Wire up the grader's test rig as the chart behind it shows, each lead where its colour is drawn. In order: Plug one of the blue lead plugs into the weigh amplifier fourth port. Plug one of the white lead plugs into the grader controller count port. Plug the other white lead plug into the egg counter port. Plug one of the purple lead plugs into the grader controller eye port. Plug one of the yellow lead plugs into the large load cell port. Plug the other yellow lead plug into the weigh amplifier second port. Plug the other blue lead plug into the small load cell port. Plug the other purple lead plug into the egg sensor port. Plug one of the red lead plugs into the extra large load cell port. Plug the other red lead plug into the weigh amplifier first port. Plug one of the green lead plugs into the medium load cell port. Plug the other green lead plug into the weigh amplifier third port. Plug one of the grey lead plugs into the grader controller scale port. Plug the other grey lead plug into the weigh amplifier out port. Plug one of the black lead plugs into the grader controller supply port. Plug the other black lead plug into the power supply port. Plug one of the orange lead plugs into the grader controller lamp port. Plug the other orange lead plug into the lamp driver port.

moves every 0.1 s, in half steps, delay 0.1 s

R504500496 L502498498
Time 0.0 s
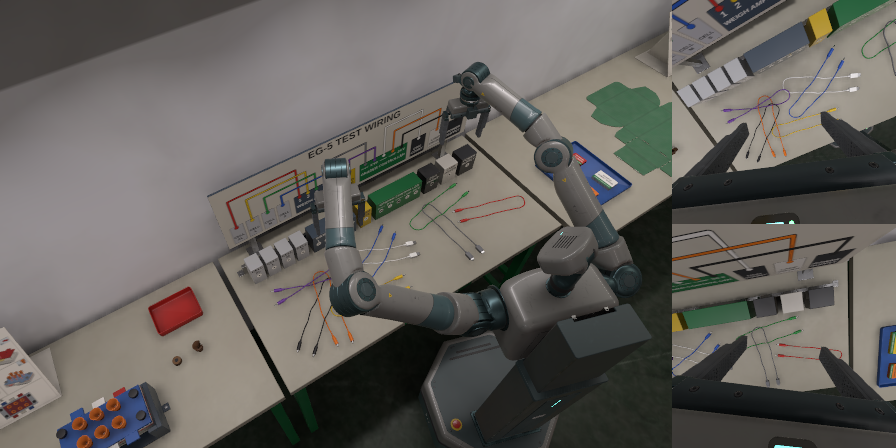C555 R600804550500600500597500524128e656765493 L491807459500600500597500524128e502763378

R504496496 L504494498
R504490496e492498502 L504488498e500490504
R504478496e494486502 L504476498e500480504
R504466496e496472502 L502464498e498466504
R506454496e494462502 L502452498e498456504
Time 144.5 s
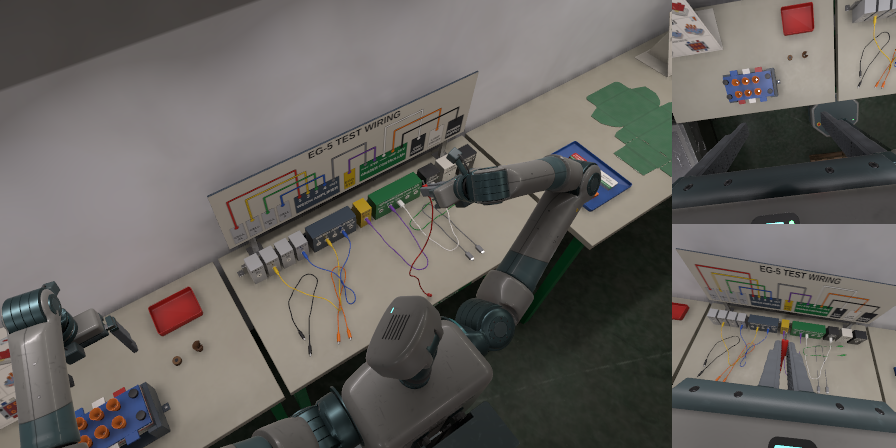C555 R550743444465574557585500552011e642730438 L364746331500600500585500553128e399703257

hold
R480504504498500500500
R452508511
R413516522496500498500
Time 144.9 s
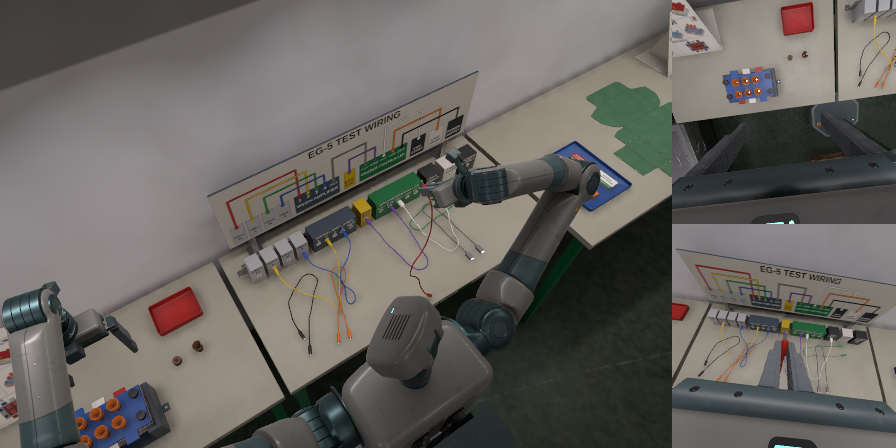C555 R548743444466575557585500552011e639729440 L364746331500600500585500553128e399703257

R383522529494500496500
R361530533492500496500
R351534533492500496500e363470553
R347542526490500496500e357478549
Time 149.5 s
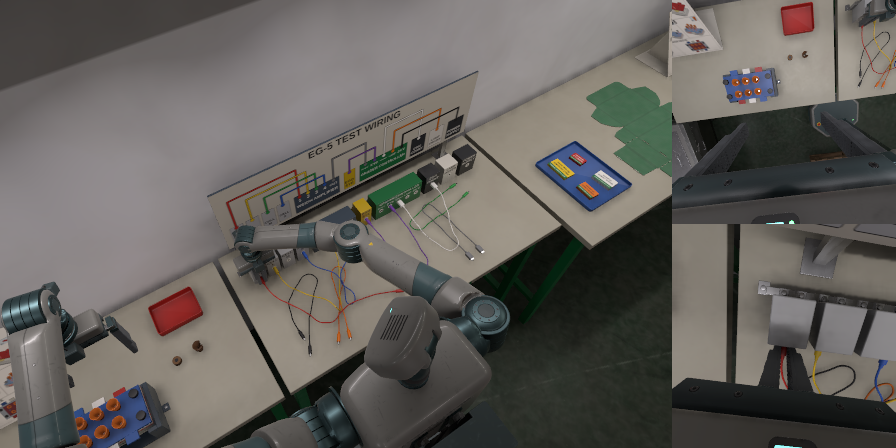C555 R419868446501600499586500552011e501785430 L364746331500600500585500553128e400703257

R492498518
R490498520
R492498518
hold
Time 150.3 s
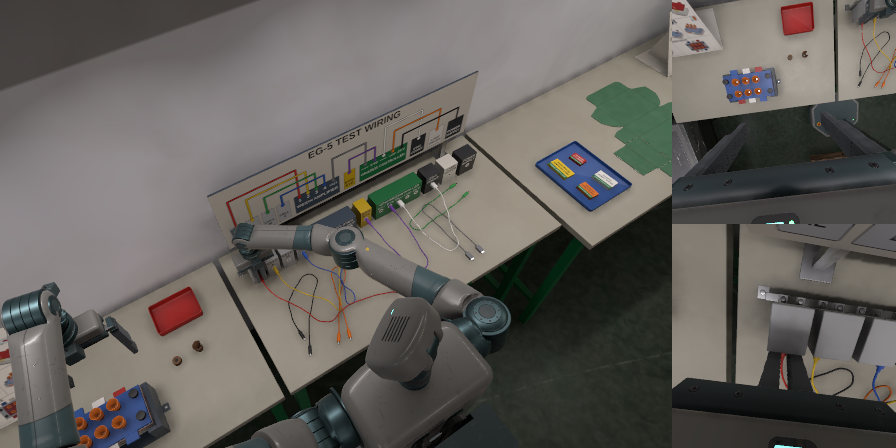C555 R419868448502600499585499552011e499785427 L364746330500600500585500553128e399703257

R502498498
hold
hold
hold
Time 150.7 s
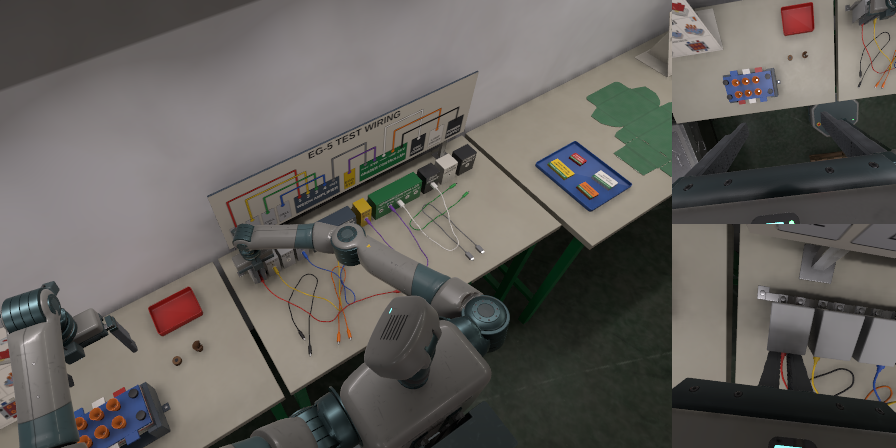C555 R419868448501600500586499552011e500785429 L364746331500600500585500553128e399703257

hold
hold
hold
R504498498
hold
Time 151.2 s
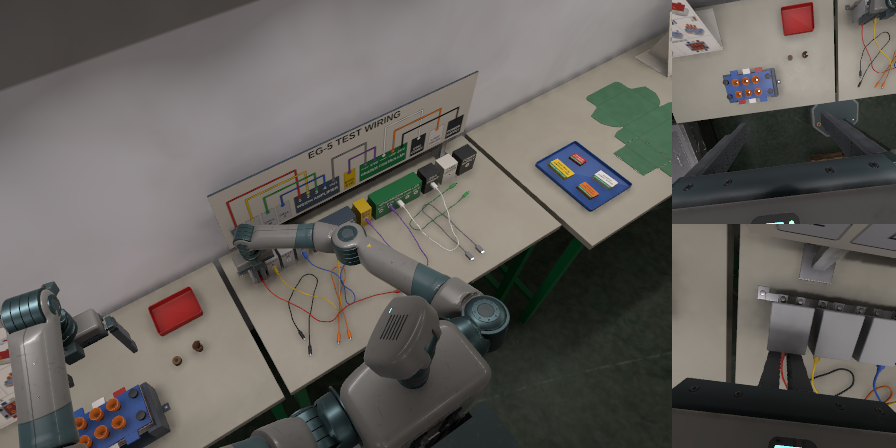C555 R419868448501600500586499552011e501785430 L364746331500600500585500553128e400703257

R504498496
hold
hold
hold
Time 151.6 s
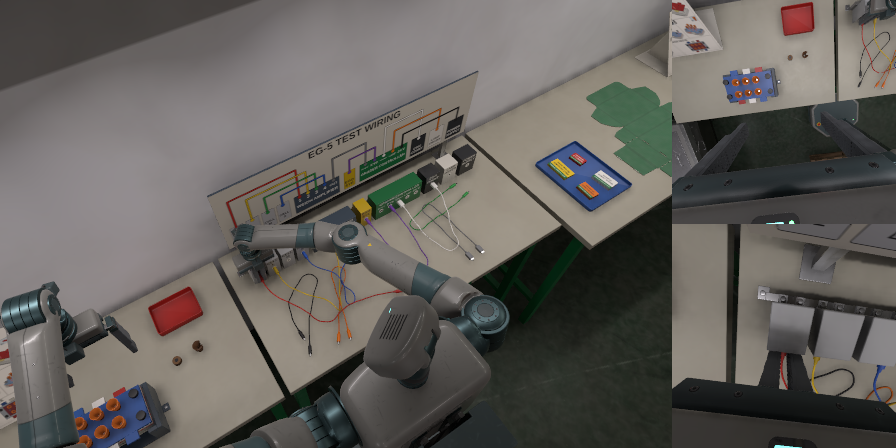C555 R419868448500600500586500552011e501785430 L364746331500600500585500553128e400703257

hold
R504498496500500500511
hold
hold
hold
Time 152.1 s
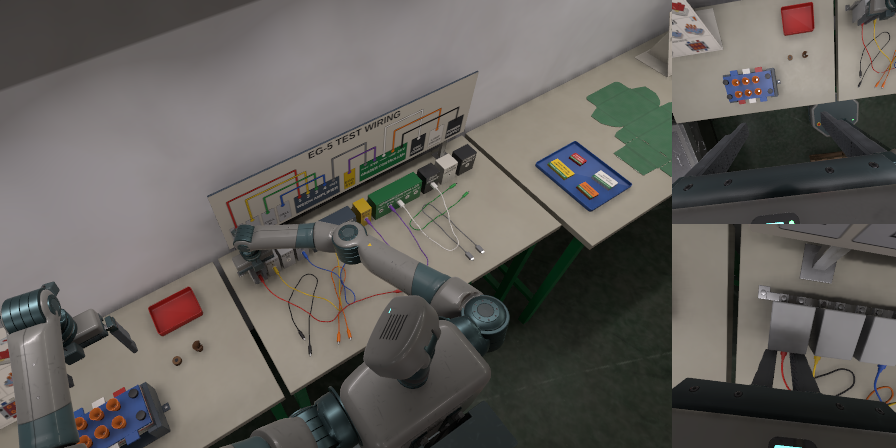C555 R419868447500600500585499552022e501785430 L364746331500600500585500553128e400703257

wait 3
R504496498
R506496498
hold
R506496500
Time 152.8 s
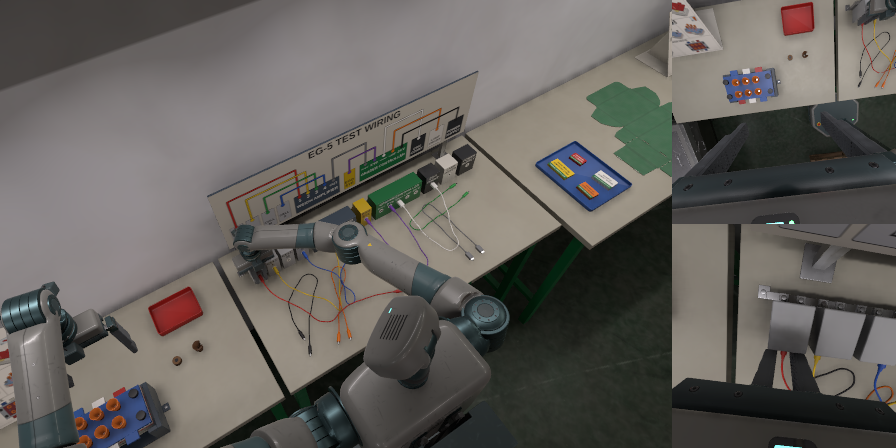C555 R419868447500600500586499552022e501785431 L364746331500600500585500553128e400703257

hold
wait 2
R508476492
R514456482500498500500e512472518
R535446463500490502500e541464549
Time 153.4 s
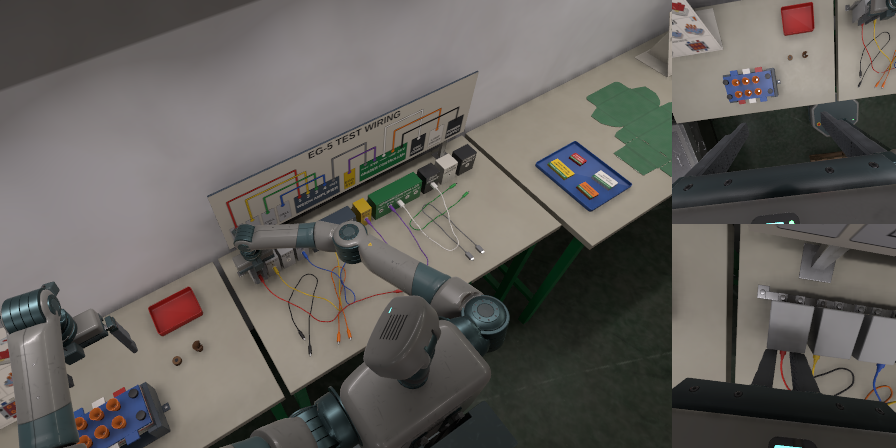C555 R419867447500600500586499552022e503783432 L364746331500600500585500553128e400703257

R559452443500480500503e559466561
R587468444498454500500e582478574
R609480459498424500500e592482576
R621490479498400500500
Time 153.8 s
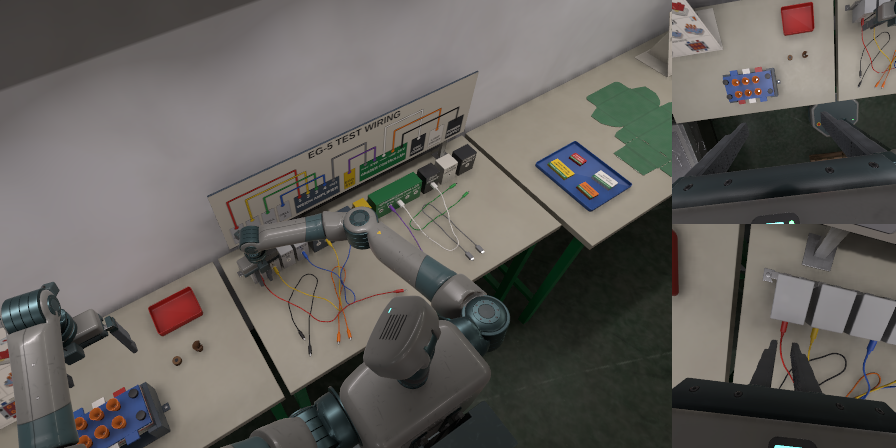C555 R428860439500600501576499565025e515778444 L364746331500600500585500553128e400703257

R624494489498388498503
R626498495498384498500
R624498499498382498500
R624500499498382498500e599490546
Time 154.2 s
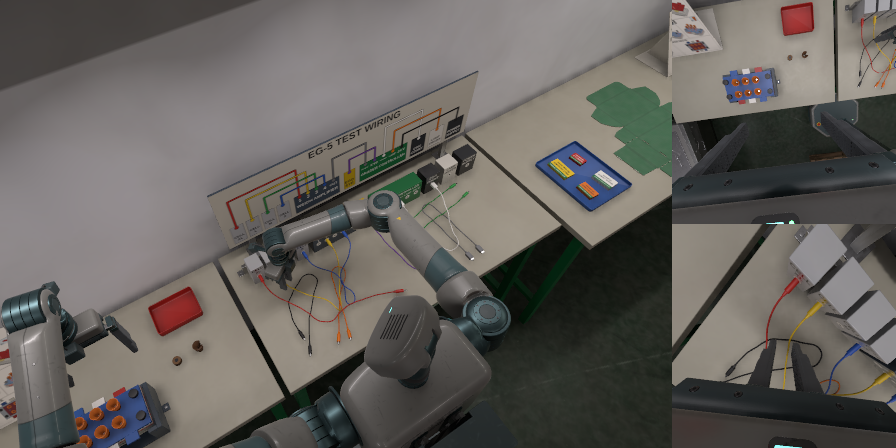C555 R448859437499600501525500597028e533777455 L364746331500600500585500553128e399703257

R624500499500382498503e601482542
R624500499500382498500
R624498499500384498500
R622498501500384498500
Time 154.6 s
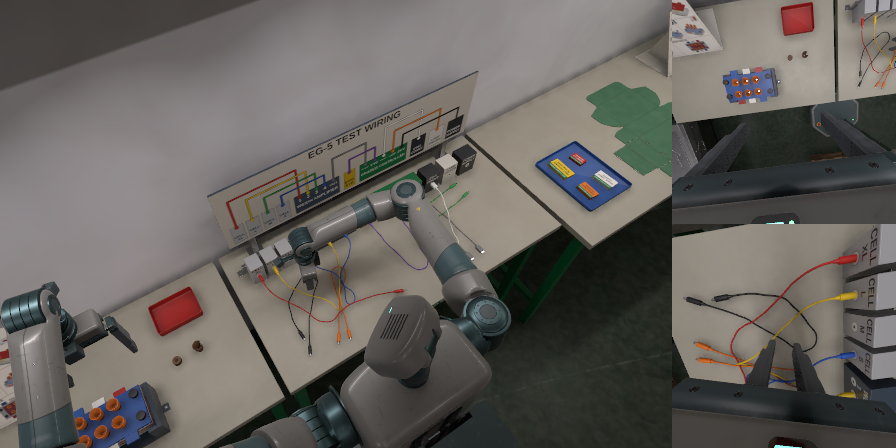C555 R468859437499600501459499591031e550774462 L364746331500600500585500553128e399703257

R622498501498384498504
R622500499498384498500e602486518
R622498499498384498500e602478514
R620498499500384500500
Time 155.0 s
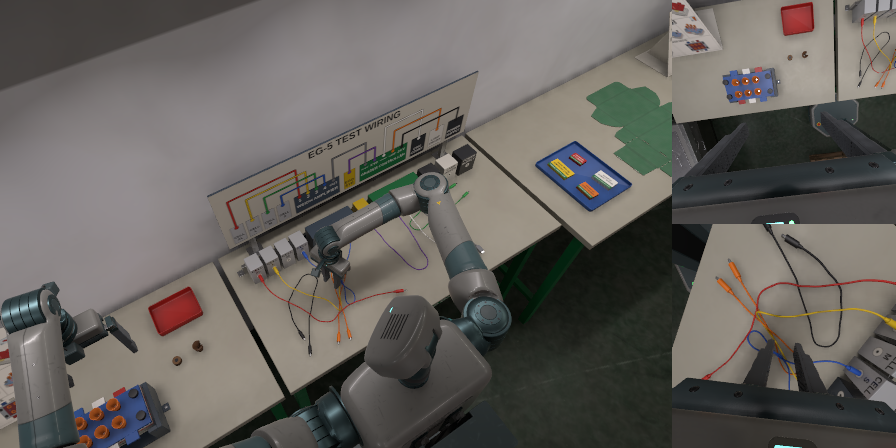C555 R488859437500600500412500547035e568771465 L364746331500600500585500553128e399703257

R620498501500384500504
R622500499500384500500
R622498499500382498500
R622498499500382498500
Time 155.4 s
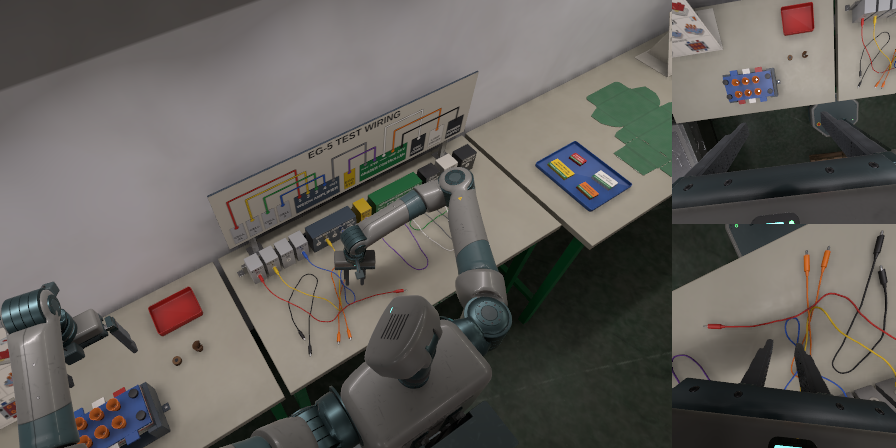C555 R507859437499600500401499483039e587769466 L364746331500600500585500553128e399703257

R620498499500384498503e612478487
R618502499500386498500
R610506501500386500500
R594518498498390500500
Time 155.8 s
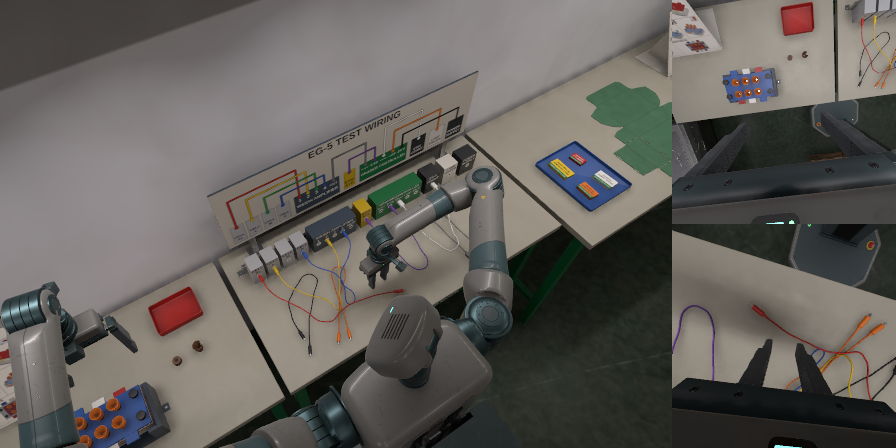C555 R526859437500600501433500426042e606766463 L364746331500600500585500553128e399703257

R576530500500398498503
R552538499500412498500
R530540499500430498500
R516532498500454500500
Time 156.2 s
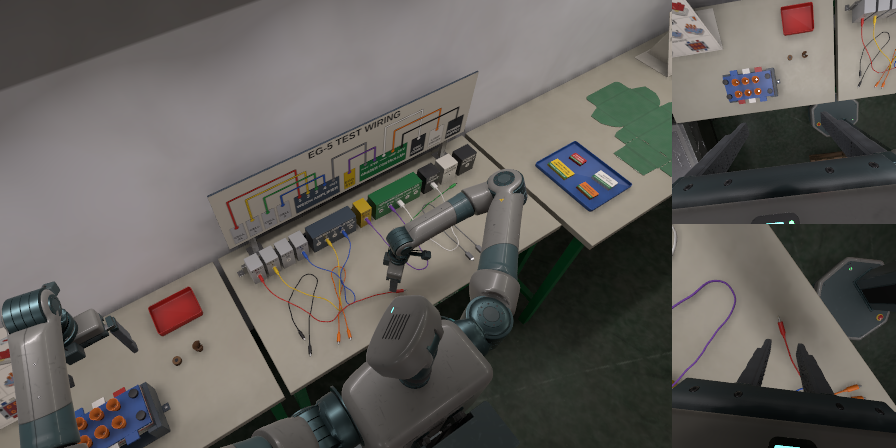C555 R538864437500600500483500402045e615767460 L364746331500600500585500553128e399703257

R508518498500476500500
R504506498
hold
hold
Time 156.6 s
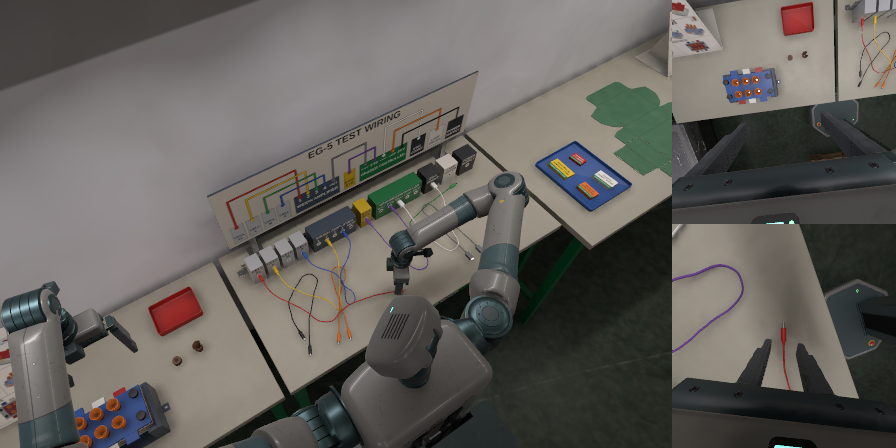C555 R539867437500600500498500400045e615769460 L364746331500600500585500553128e399703257

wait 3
R500500500
R498500500
hold
hold
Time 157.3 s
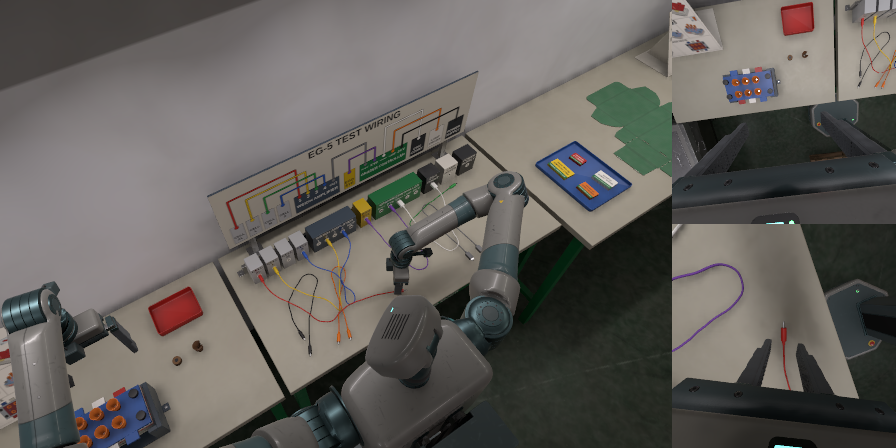C555 R539867437500600500498500400045e615769460 L364746331500600500585500553128e399703257

R502498498
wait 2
R510516500500488500481
R518536500500478500474
R520548500500474500500e506518498
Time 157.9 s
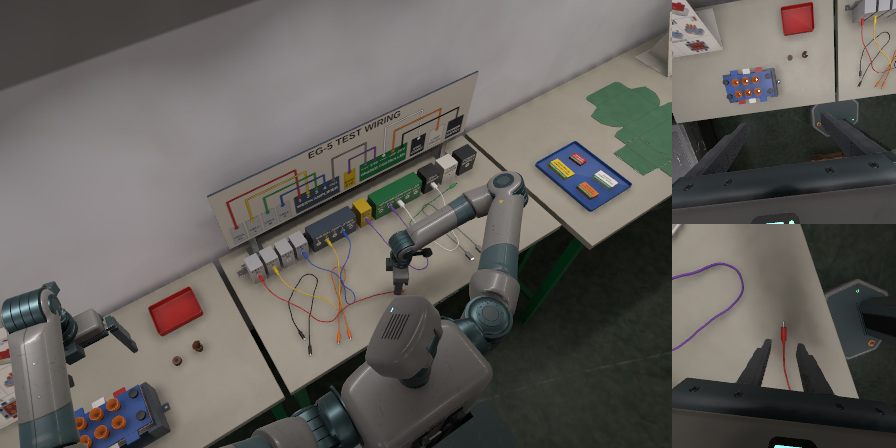C555 R539868437500600500501500400022e615770460 L364746331500600500585500553128e399703257

R518550500500480500500e502516500
R512542500500488500500
R506534500500494500500
R504522498
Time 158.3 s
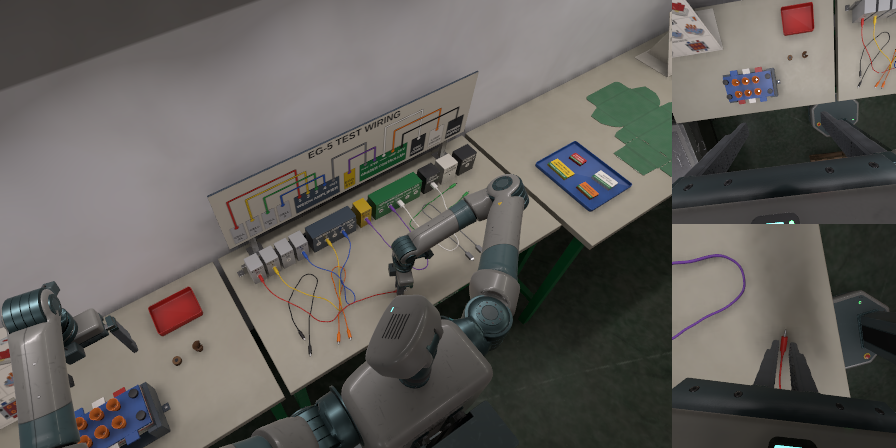C555 R542876437500600500512500401019e615772460 L364746331500600500585500553128e399703257

hold
hold
hold
hold
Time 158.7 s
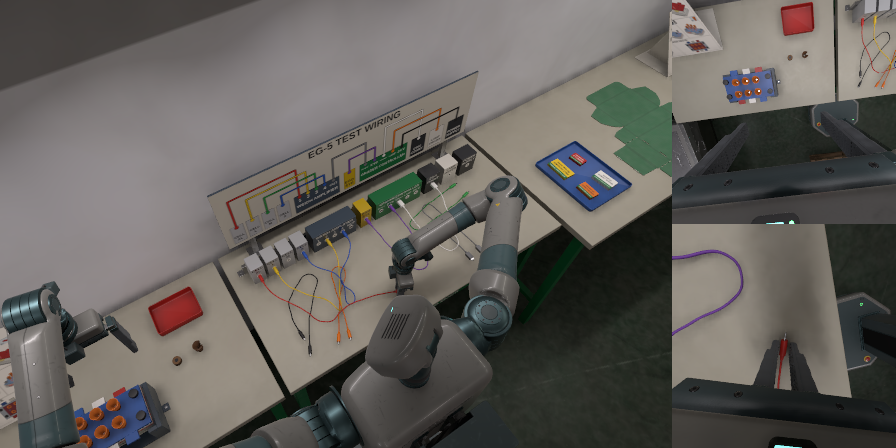C555 R542878437500600500512500401019e615773460 L364746331500600500585500553128e399703257

R502498500500500500482
hold
hold
hold
R500486498500504500500
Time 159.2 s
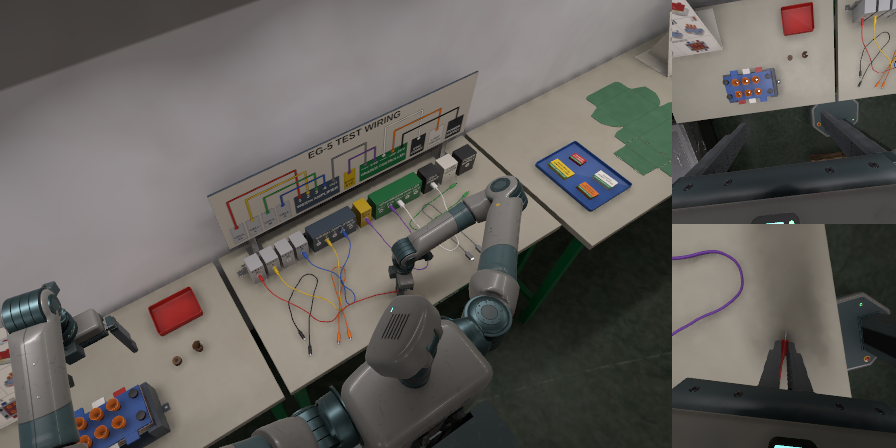C555 R542878437500600500512499401011e615773460 L364746331500600500585500553128e399703257

R500466498500512500500
R500442498500534500500
R502426500500564500500
R496422502500590500500
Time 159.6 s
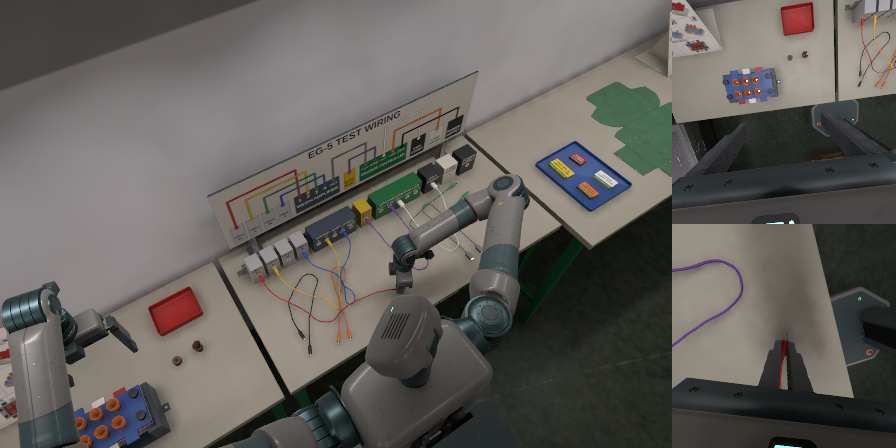C555 R542871437500600500496500400011e617770459 L364746331500600500585500553128e399703257

R486428506500606500500
R474442513500612500500
R457458521500614500500e468486513
R443472527500614500500
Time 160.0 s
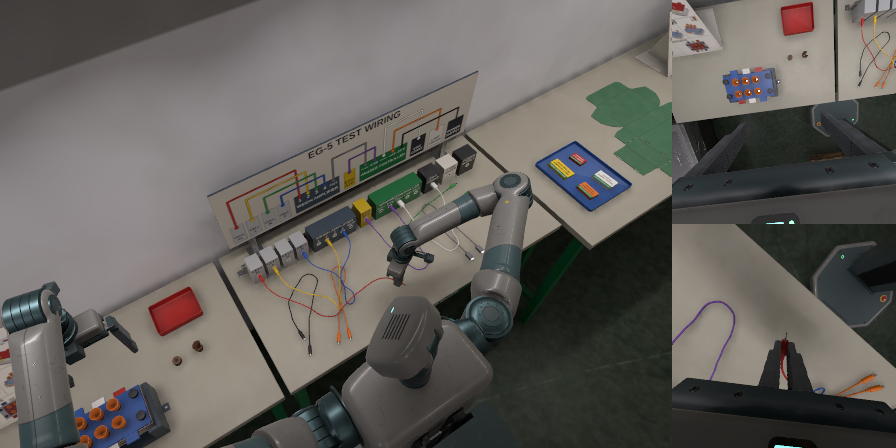C555 R538861439500600499439500421011e617767459 L364746331500600500585500553128e399703257

R433484532500614500500
R427492534502614500500
R423496536502616500500
R421498538502616500500e426508518
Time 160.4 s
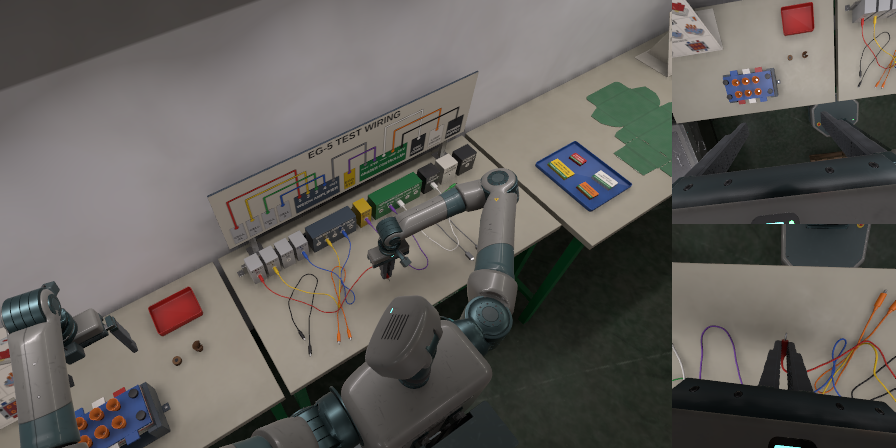C555 R526859445500600500403500474011e606768462 L364746331500600500585500553128e399703257

R421498540502616502500e426510514
R421498540502614502500e424510512
R421498538500614502500e426510510
R421500538500614502500
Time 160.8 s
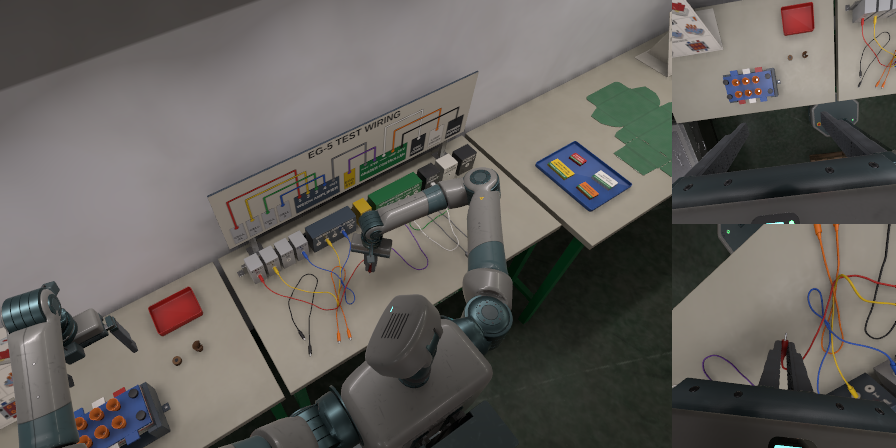C555 R513859452500600500408500538011e594769465 L364746331500600500585500553128e399703257

R419498538500616502500
R421498538502616500500
R421498538502616500500e420510502
R421498540502614500500e420508500
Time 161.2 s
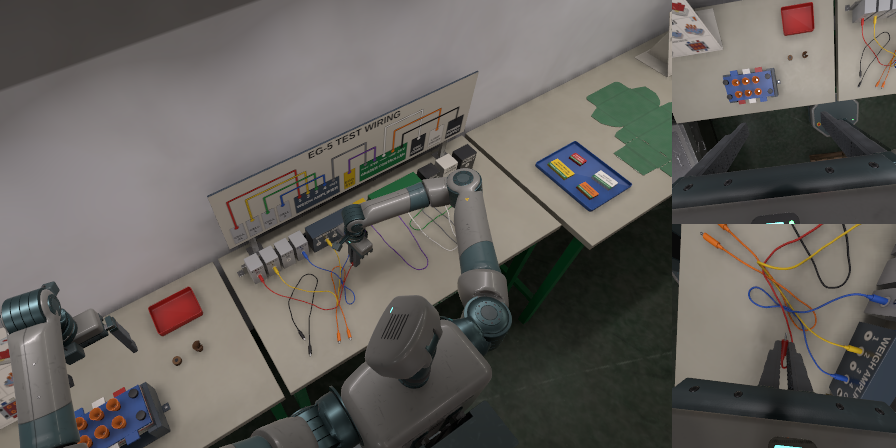C555 R500859458500600500451500587011e582771466 L364746331500600500585500553128e399703257

R421498540502614502500e424506498
R423500538500612502500
R429504538502610502500
R437510537500606500500
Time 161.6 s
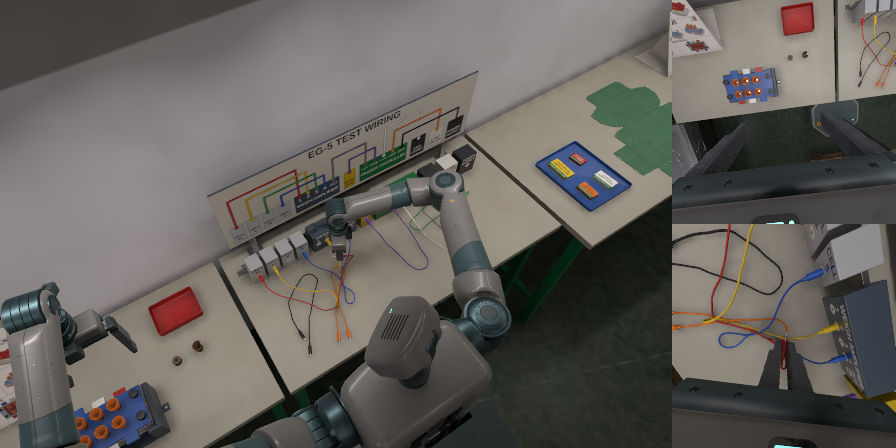C555 R486859465500600500512500599011e570773465 L364746331500600500585500553128e400703257

R447518535502602500500
R455526533502596500500e448524489
R463532531502590502500e456524489
R471532527502580502500e462522491
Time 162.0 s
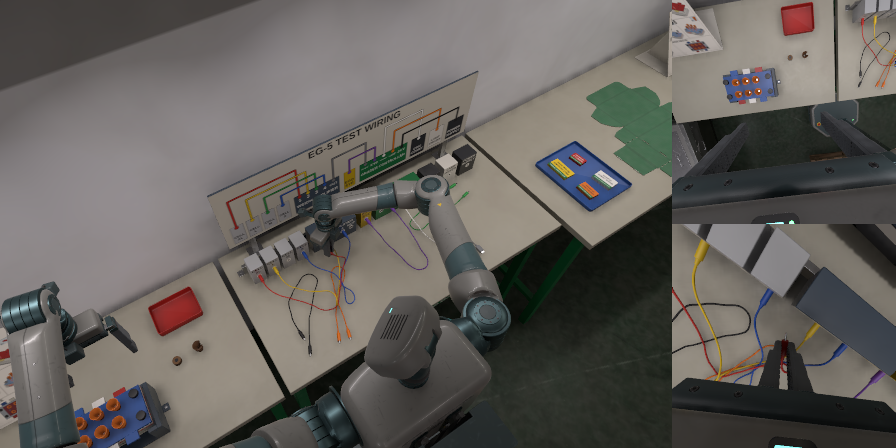C555 R478863471501600500563500577011e561776464 L364746331500600500585500553128e399703257

R481534524500566502500e472526491
R488526516500548502500e478520493
R496512510500528500500
hold
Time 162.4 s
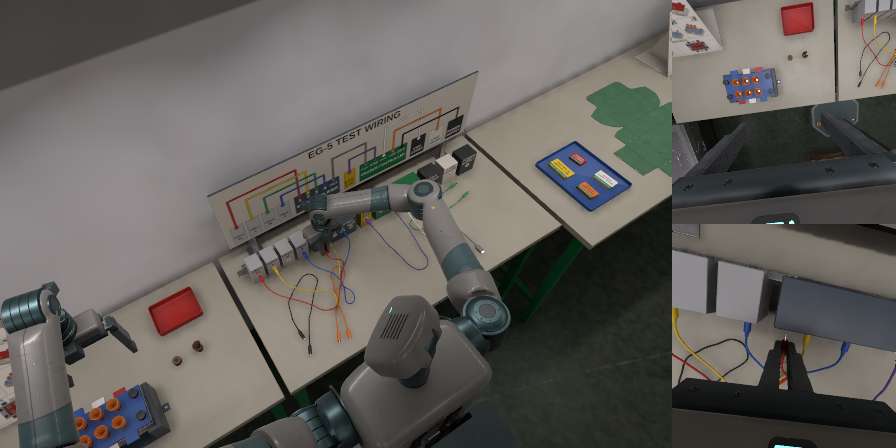C555 R475868474500600500584500554011e557779463 L364746331500600500585500553128e399703257

hold
hold
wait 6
R500500506
R496500512
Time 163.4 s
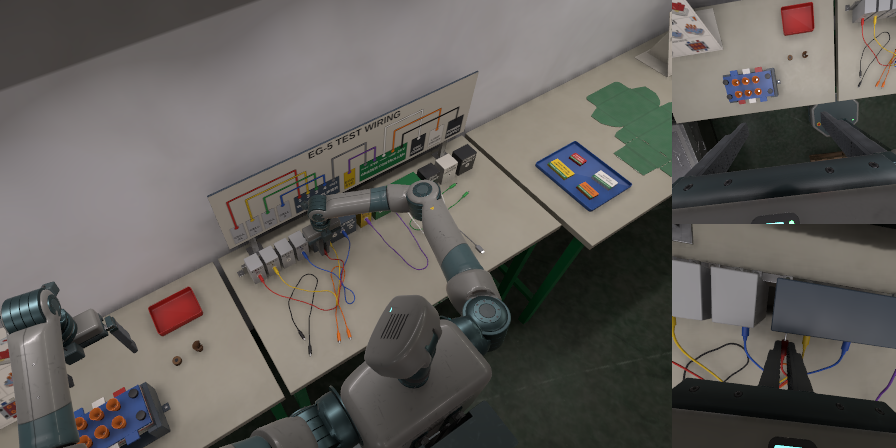C555 R475868474501600500585500552011e557779463 L364746331500600500585500553128e399703257

R494500518
R492498518
R492498516
R492498516
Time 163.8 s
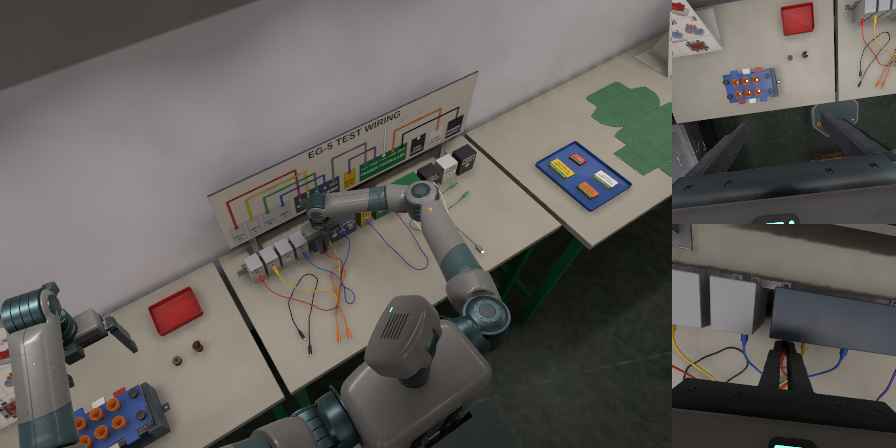C555 R473868477501600500585500552011e555780462 L364746331500600500585500553128e399703257

R494498516
R492498518502502502500
R492498520
R490498520
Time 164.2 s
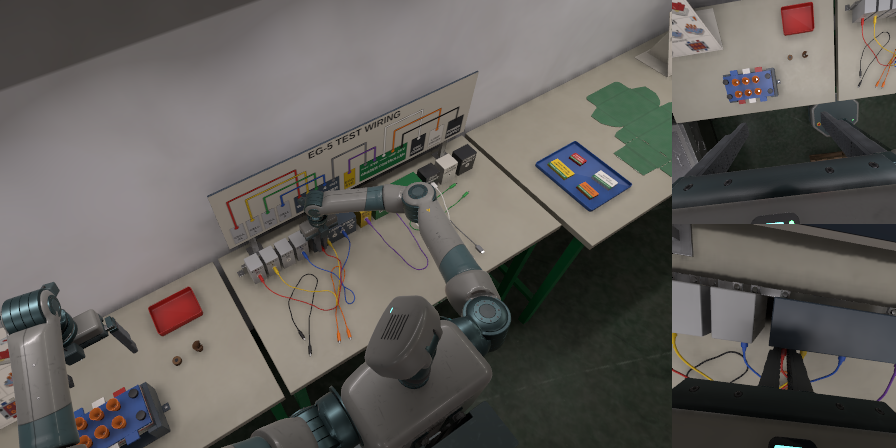C555 R472868479501600499585500552011e553780462 L364746331500600500585500553128e399703257

R492498520
hold
hold
hold
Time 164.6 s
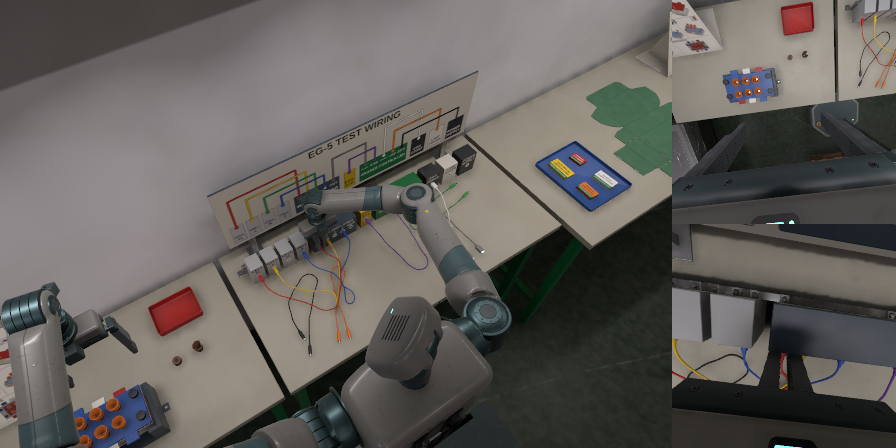C555 R472868480501600499585500552011e551781461 L364746330500600500585500553128e399703257

R502498504
R504498498
R506498496
hold
hold
